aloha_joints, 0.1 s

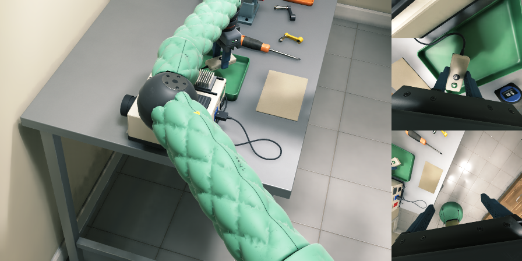R joints 117 48 -102 90 -73 97 -138, 832 -321 343, 0 0 -100, 0 -100 0, 110. L joints 95 12 -104 56 101 -82 141, 1005 5 71, 0 0 -100, 99 14 0, 35. Torso joints 616. Camera -82 588 1063, 62 -30 -72, -38 -92 5
[1.655, 0.208, -1.811, 0.980, 1.763, -1.425, 2.457, 0.32, 2.037, 0.831, -1.789, 1.569, -1.269, 1.698, -2.417, 1.00, 0.616]

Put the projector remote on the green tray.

[1.638, 0.199, -1.811, 0.949, 1.751, -1.416, 2.437, 0.23, 2.038, 0.831, -1.789, 1.570, -1.269, 1.697, -2.416, 1.00, 0.617]
